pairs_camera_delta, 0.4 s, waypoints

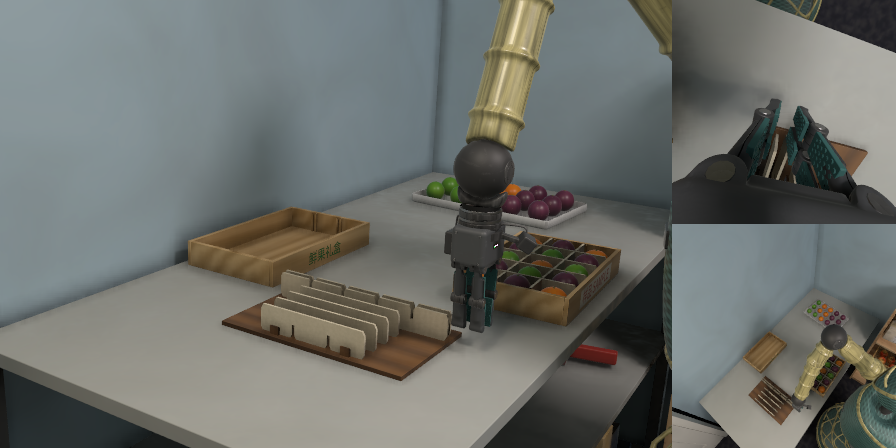R 212 141 1297, -3 96 27, -55 21 -81, 20. Base. Camera 1321, 3 -96 -28

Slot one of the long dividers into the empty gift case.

position x=-15 y=+6 z=+12 rotation rx=+0.0 ry=+0.0 rz=+0.1 | base forward=+0 left=+0 turn_left=+0.0
